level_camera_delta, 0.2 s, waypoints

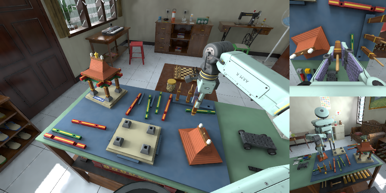R 254 407 416, 1 100 1, 25 -1 97, 17. Base. Camera 566, 0 66 75, 100 0 0

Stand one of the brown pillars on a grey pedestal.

R402492458500499501483 B500500500
